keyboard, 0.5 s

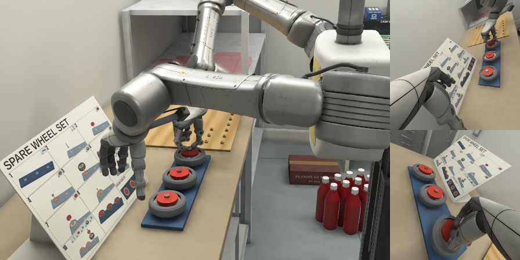R -39 643 1302, 0 100 0, -90 0 -44, 2, tips 18 38 122, 19 65 124, 7 47 80, -11 44 71. L -149 477 831, 0 100 0, 55 0 -83, 104, tips 9 10 133, 25 -112 135, 6 -113 135, -11 -113 131. Base. Camera 708, -1 41 91, 100 4 0

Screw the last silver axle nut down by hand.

R> a1 e24 x2 thumb 1 4 -2 index 0 -3 -2 middle 0 0 -3 ring 0 0 -3
